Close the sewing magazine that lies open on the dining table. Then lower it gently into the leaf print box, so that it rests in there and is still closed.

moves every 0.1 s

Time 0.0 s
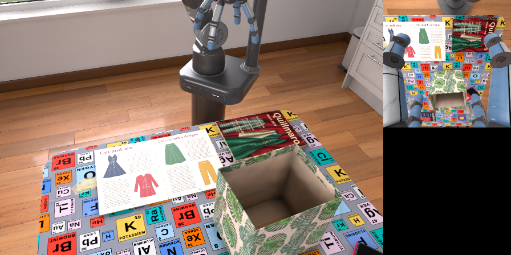C542 R523592449500600500588500452150t500414647i586500647m500586647r414500647e488564527

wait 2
R500499500
R500497501499500500500
R500495501498500501500
R501492502497500501500
R501490502495500502500
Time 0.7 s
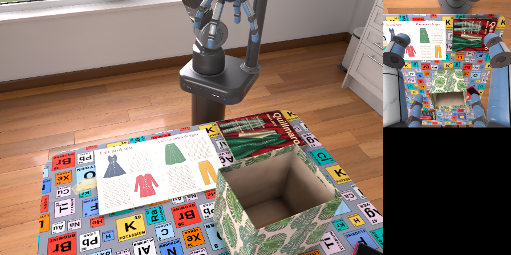C542 R523591450500600498588500452150t500414647i586500647m500586647r414500647e489564527

R501488503494500502500e507494512
R502486503494500503500e510493515
R503485504493500504500e512492516
R504483504493500505500e514492516
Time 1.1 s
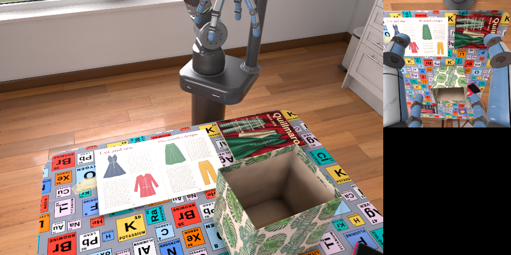C542 R524587450497600492588499452150t500414647i586500647m500586647r414500647e491562531

R505483504492500505500e515492517
R507482504491499506500e517491517
R509483503491499507500e519491518
R511483503491499508500e522491517
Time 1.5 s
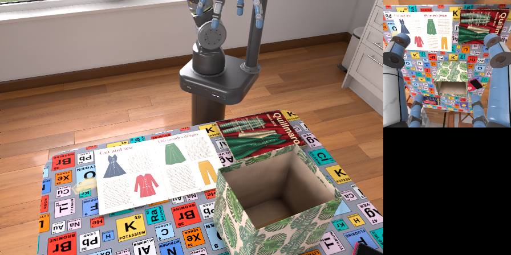C542 R525582451491598484588500452150t500414647i586500647m500586647r414500647e496559536

R513485501492499509500e525492516
R515487500492499510500e528492514
R517490497492498511500e530493512
R518494495493498512500e532494510
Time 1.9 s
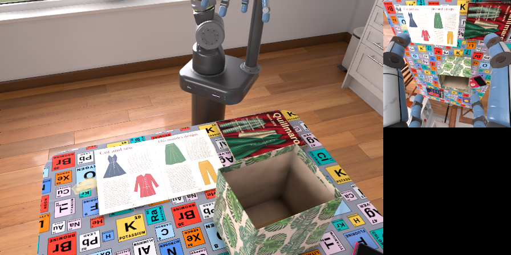C542 R528578451483596476588504453150t500414647i586500647m500586647r414500647e503557541

R519498492494497512500e533495507
R520503489496497512500e535496503
R521507486497497513500e535497498
R521513482499497513500e536499494
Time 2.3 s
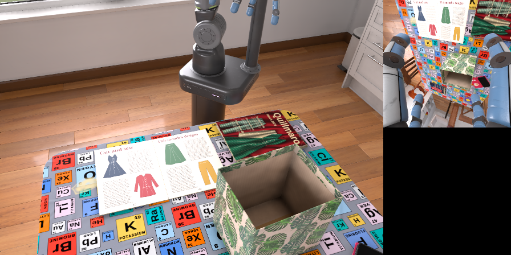C542 R534577448471591470589513455150t500414647i586500647m500586647r414500647e514555542

R520519479500496513500
R518525475502496513500
R516531473503496512500
R514537470505496511500e530505477
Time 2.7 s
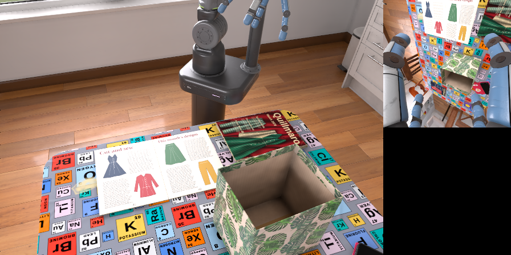C542 R540583442460587469588525459150t500414647i586500647m500586647r414500647e524556539

R510543468506496510500e525507473
R506549466508495509500e521508468
R502558463510495508500e518510462
R498561464511495506500e514512461
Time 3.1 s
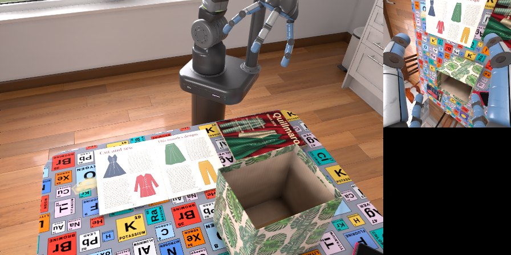C542 R542596432453584473586537465150t500414647i586500647m500586647r414500647e532558530

R495563466511495504500e509513460
R491564469512496502500e504514460
R488566471512496501500e499515459
R485567474513496499500e494516459
